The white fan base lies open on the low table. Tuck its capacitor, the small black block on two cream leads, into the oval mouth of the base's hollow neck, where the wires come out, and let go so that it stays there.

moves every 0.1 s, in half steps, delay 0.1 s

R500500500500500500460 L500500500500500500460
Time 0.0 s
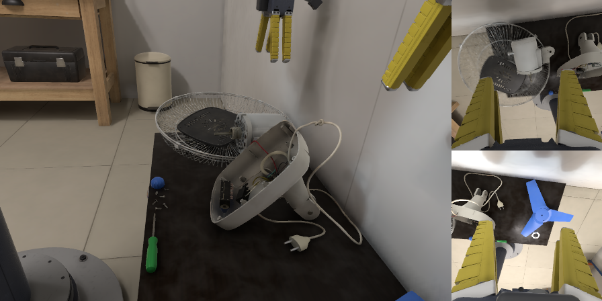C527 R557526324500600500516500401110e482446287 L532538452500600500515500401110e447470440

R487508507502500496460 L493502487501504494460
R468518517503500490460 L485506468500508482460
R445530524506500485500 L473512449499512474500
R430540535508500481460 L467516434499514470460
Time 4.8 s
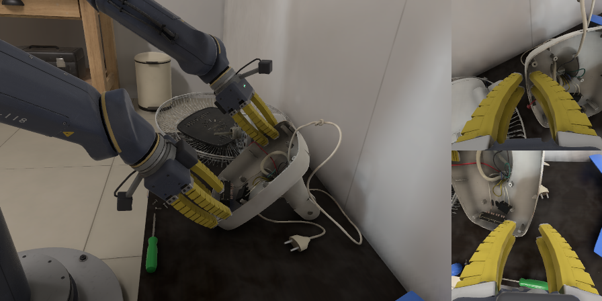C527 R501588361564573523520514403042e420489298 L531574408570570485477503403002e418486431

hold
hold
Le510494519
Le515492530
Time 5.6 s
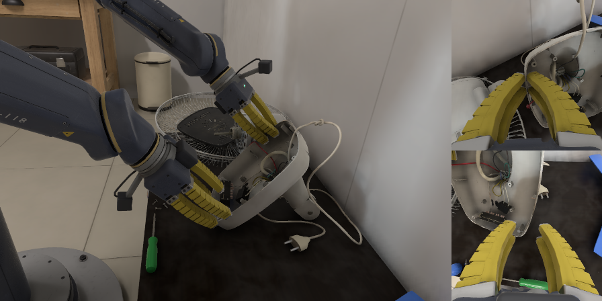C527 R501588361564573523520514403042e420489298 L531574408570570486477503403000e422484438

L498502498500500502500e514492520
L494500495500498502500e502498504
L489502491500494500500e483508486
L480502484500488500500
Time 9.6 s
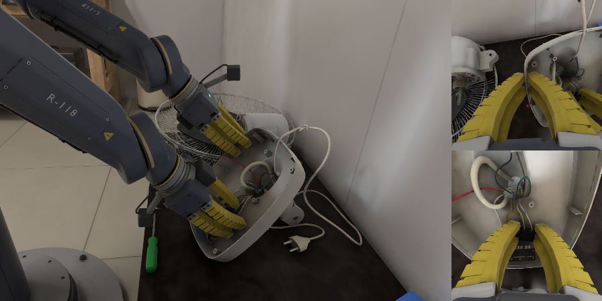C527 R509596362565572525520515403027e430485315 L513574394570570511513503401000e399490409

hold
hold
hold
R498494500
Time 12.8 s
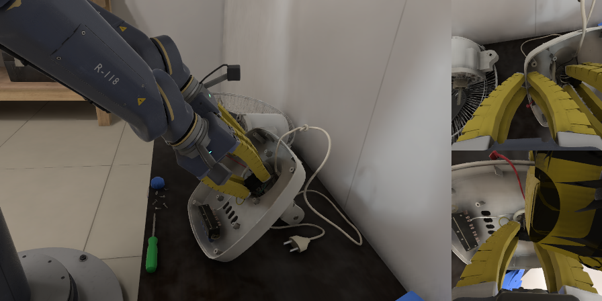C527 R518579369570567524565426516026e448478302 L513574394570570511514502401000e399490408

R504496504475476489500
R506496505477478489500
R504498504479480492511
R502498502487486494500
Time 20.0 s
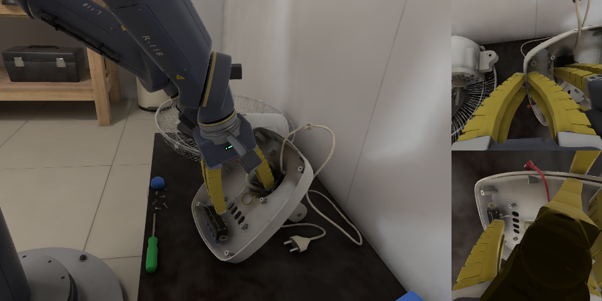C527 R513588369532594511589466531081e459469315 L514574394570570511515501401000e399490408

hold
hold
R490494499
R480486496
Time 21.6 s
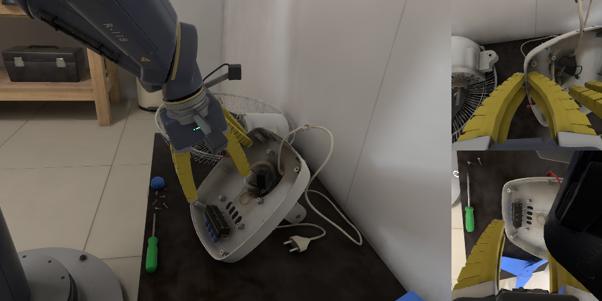C527 R501578365532594511589466531081e460470294 L514574394570570511515501401000e399490408

R541506509500490500500
R545510511
R537516512
R527518513
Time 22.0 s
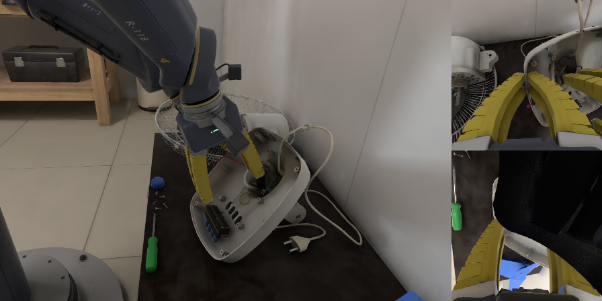C527 R509580367531594512587466535081e462468301 L514574394570570511515501401000e399490408

R521518508
R517516506
R513514508
R506512505
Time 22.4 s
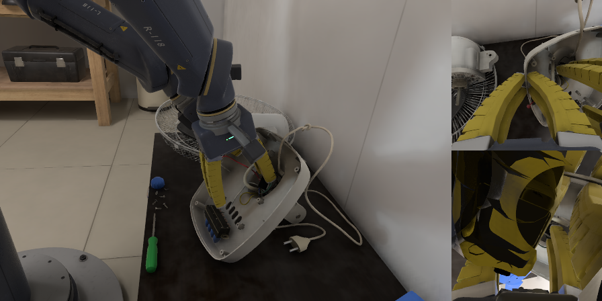C527 R514583369532594513587466534081e462468309 L513574394570570511515501401000e399490408

hold
hold
hold
R500504500
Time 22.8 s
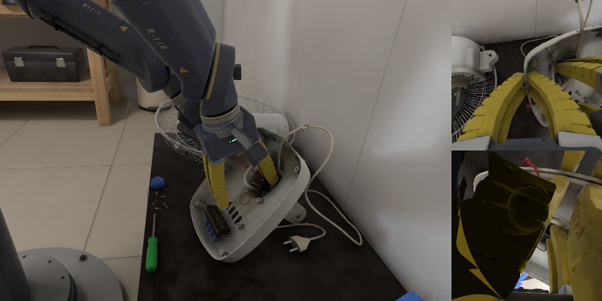C527 R514584369532594513587465534081e461468310 L513574394570570511515501401000e399490408

R504508502
R506508503
R506508505
R506508505
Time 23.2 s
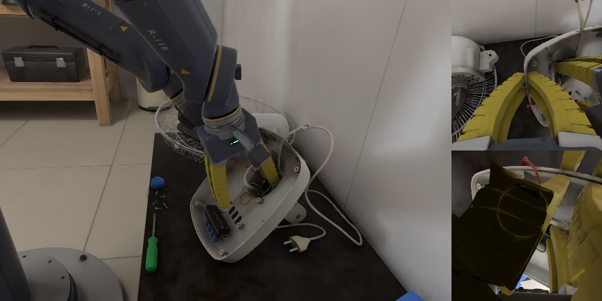C527 R515585370532594513587465534081e461468313 L514574394570570511515501401000e399490408

R506510505
R508512503
R506512503
R496500498500500502500 L500502500500500500500
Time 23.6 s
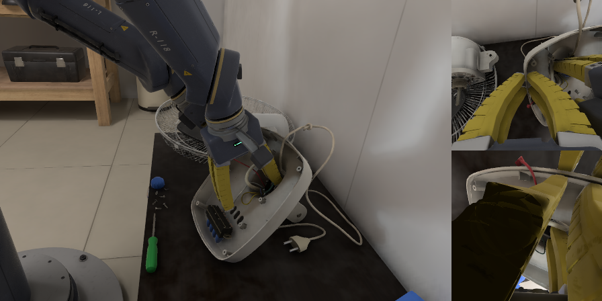C527 R517586371534593513587464534082e460468317 L514574394570570511515501401000e400490408

R492498495 L498502500
hold
R496502500498498504500
hold
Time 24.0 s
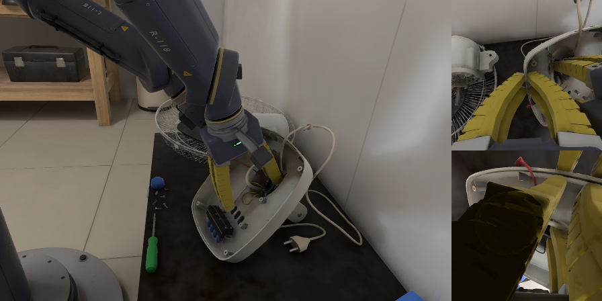C527 R517586371534593513587464534081e461468315 L514574394571570511516500401000e400490408

hold
hold
hold
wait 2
R500506500500496498500
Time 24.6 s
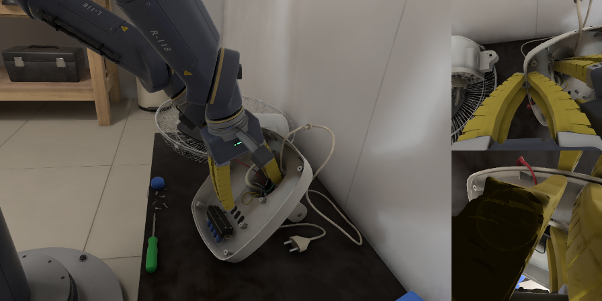C527 R517586371533593513587464535082e461468315 L514574394571570511516500401000e400490408

R504510500503494492500
R506510503505494489500
R506510503505496489500
R508512505505498489500
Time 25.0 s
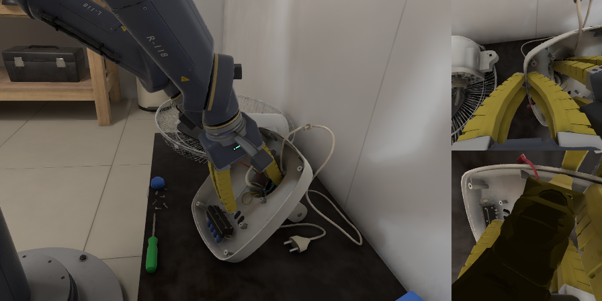C527 R518587371540590517582456536081e458470315 L514574394570570511516500401000e400490408

R508512505505500490500
R506512505503500494500
R506514503
R504514502499500506500
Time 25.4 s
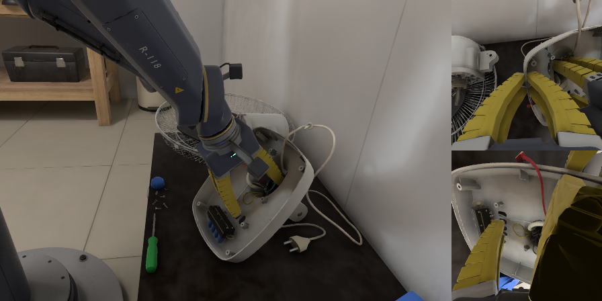C527 R520588372547586521578448535082e455472318 L514574394571570511516500401000e400490408

R494500497500500504500 L500502500500500500500
L498502500
hold
hold
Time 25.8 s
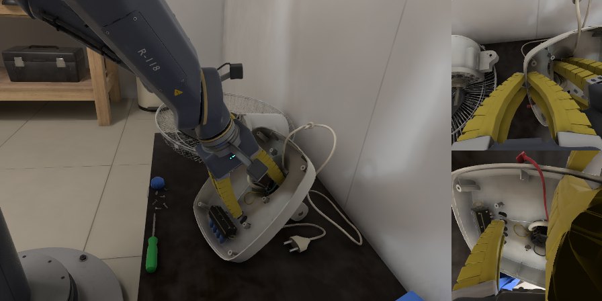C527 R519588372548585521578448534081e455472317 L514574394571570512517499401000e400490407

hold
hold
hold
hold
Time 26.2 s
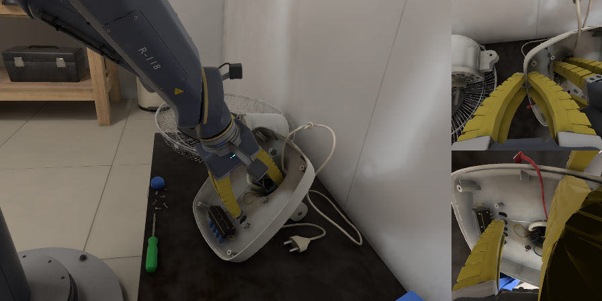C527 R519588372547586521579449534081e455472317 L514574394571570512517499401000e400490407

R492492495495498508500
R485480490492496515500
R477472485492496519500
R470468485490498521500
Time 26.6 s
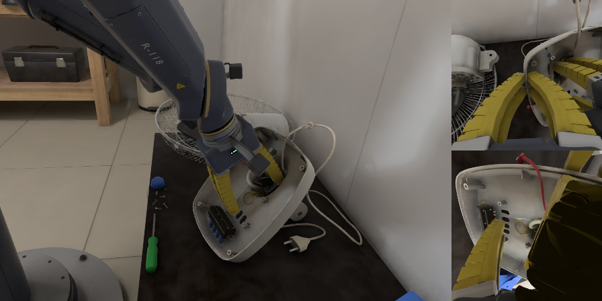C527 R517586370540590518581456538081e460469309 L514574394571570511517499401000e400490407

R468468484492498517500
R467472486494500513500
R464488484
R465498486
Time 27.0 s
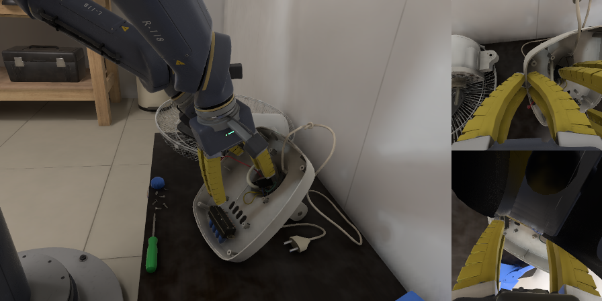C527 R510579367530594514586467540081e463467299 L514574394571570511517499401000e400490407

R477502489
hold
hold
hold
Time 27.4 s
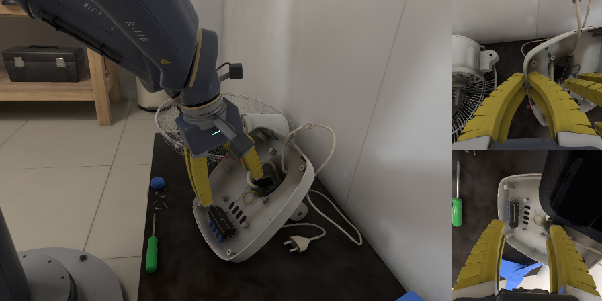C527 R506579365530595513586467540081e462468297 L514574394571570512517499401000e400490407

R498502500 L496500498502504500500
R494506501500504500500 L492500495502506500500
R490508503500508500500 L487500494500508500500
R490508503500508500500 L487500494500508500500
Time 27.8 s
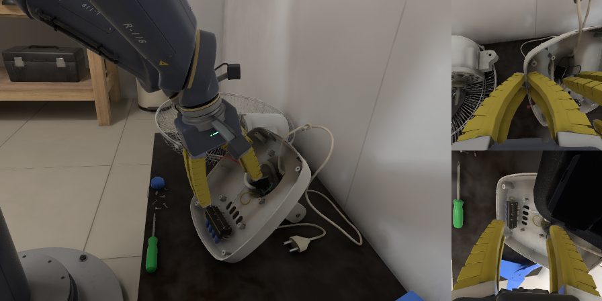C527 R505581366530595513587467537081e461469298 L513574394571570510514500401000e398491409

R490508503500506500500 L489500493500508500500
R492506501500506500500 L490500495500506500500
R496504502 L494500497500504500500
hold
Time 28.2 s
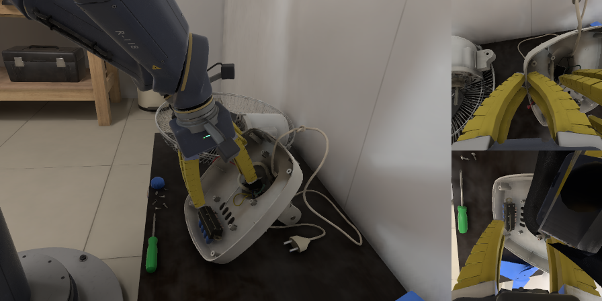C527 R503582366530595511588467534081e459470299 L511574393571570507510500400000e396491411

R500500500
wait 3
R502502500
R504506500
R506508503
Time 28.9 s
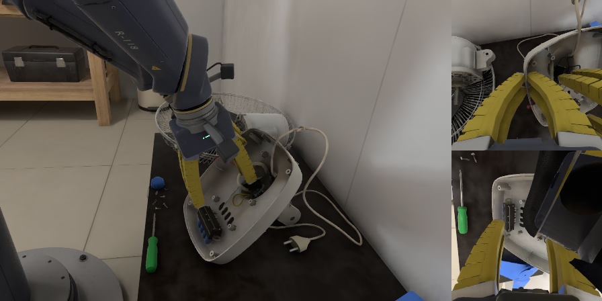C527 R504582366530595511588467534081e459470299 L511574392571570507510500400000e396491411

R508508503
R508508503502502500500
R508506505
R508506503
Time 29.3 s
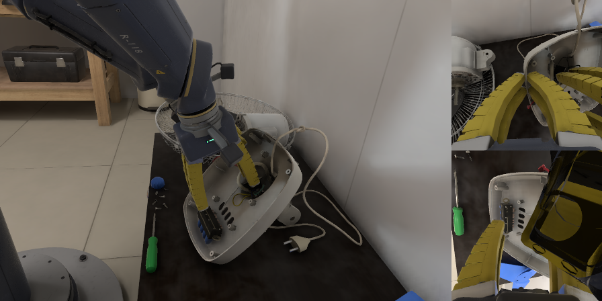C527 R505584367530595512589467533081e459470302 L511574392571570507510500400000e396491411

R508506503
R508508501
R510506505
R510504505
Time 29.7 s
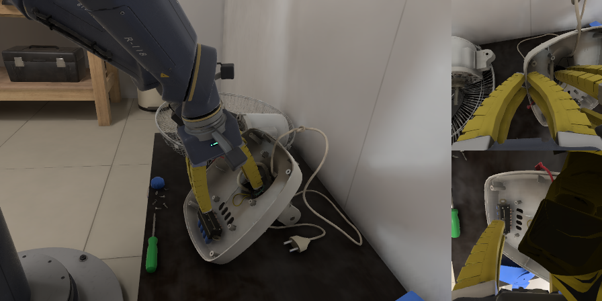C527 R507586367530595512589467533081e459470305 L511574392571570507510500400000e396491411

R510504503
R510504501
R510504503
R510506503
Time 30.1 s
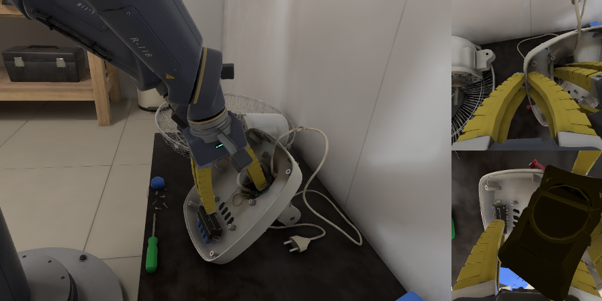C527 R509586368531594512589467533081e459470308 L511574392571570507510500400000e396491411

R510506503
R508508503
R508508501
R506512501
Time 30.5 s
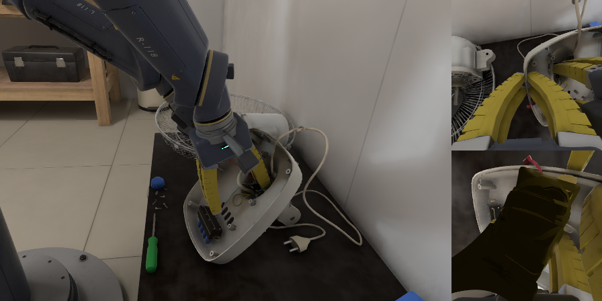C527 R512587369531594512588466532080e459470311 L511574393571570507510500400000e396491411

R500500500500500500500 L500500500500500500500
R494502495498500502500
hold
hold
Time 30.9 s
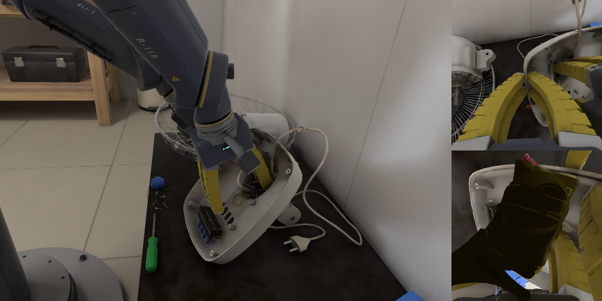C527 R512587369532594513588466532081e459470311 L511574393571570507510499400000e396491411

hold
hold
R489496495498500504500
R479490492
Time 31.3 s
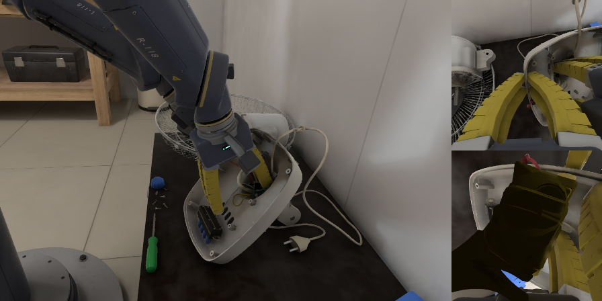C527 R512587369532594512588466532081e459470310 L511574393571570507510499400000e396491411

R477484491498500502500
R475484491
R475492491
R477502493
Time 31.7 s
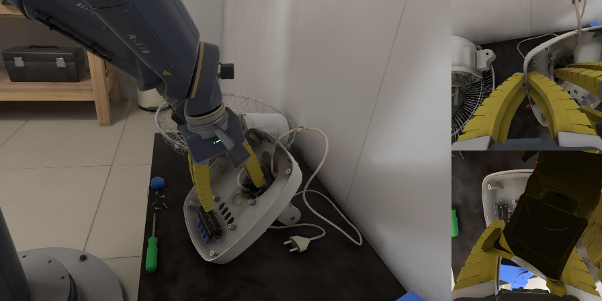C527 R506584367531595511589467533081e459471302 L511574393571570507510499400000e396491411

R480510496
R484514496
hold
R498502500
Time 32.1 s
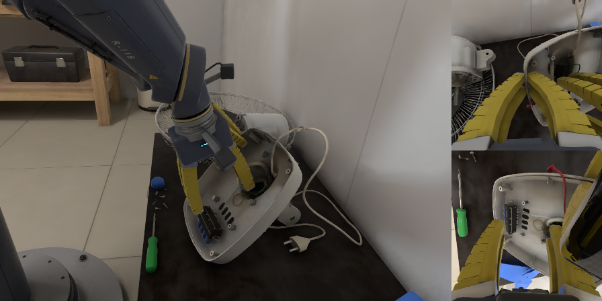C527 R502586366530595511589468533081e457472301 L511574393571570507510499400000e396491411

hold
hold
R502502500500500498500
R506504503503500494500
R510504503505500492500
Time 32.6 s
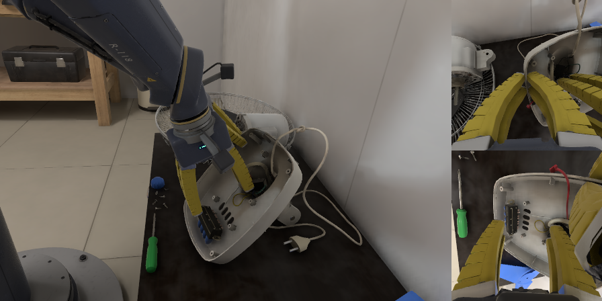C527 R503586366532594512588466533081e456472301 L511574393571570507510499400000e396491411

R510504503505500492500
R510506503503500494500
R508506505502500496500
R508506505502500496500
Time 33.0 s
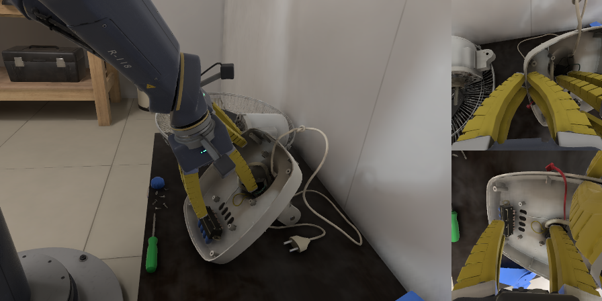C527 R505587367536592514586461532081e455473303 L511574393571570507510499400000e396491411

R508508503500500496500
R510506503500500496500
R510502503
R512500501
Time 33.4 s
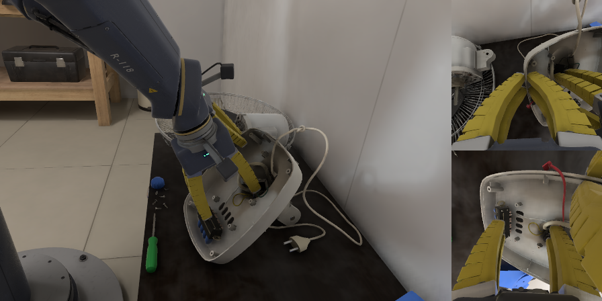C527 R507589367538591515585459532081e455474305 L511574393571570507510499400000e396491411

R512500501
R512500501
R512500501
R512500503500500504500
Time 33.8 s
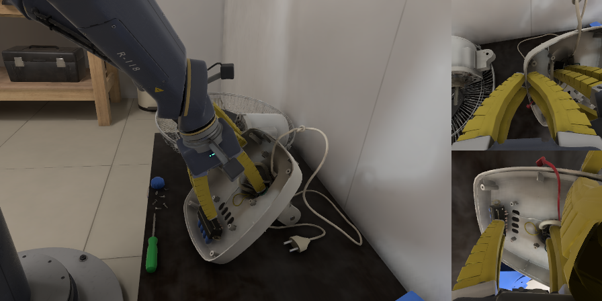C527 R509588368539591515585459532080e456473307 L511574393571570507510499400000e396491411

R512500501497500506500
R514502500497500506500
R512506501497500508500
R512510499495500508500
